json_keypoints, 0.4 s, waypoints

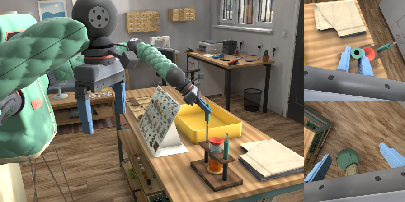R 587 -654 520, 0 0 -100, -43 -90 0, 110. L 916 -33 291, 68 -13 -72, -18 -98 1, 18. Base. Camera 707 -1216 742, -3 95 -32, 100 2 -5
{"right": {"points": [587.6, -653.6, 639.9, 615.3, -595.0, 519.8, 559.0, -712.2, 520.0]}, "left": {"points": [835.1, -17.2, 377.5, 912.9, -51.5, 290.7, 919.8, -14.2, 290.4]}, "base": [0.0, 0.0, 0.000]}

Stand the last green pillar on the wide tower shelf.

{"right": {"points": [587.0, -653.7, 640.0, 614.7, -595.1, 519.9, 558.4, -712.3, 520.1]}, "left": {"points": [835.0, -17.2, 325.2, 914.3, -42.4, 238.1, 917.9, -22.8, 238.0]}}
